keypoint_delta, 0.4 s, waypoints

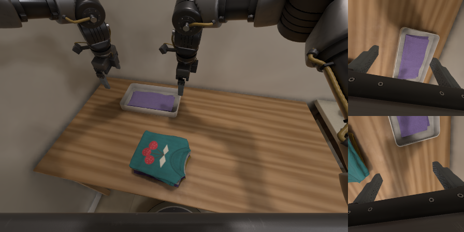R 38 383 480, -2 98 19, 19 -18 96, 105. L -271 383 523, -11 97 21, 20 -18 96, 107. Base. Head 0 52. Camera 653, 0 79 61, 100 0 0

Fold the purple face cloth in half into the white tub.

R543461474508502492508501503 L498462472500501495502499504 B500500500 E500500
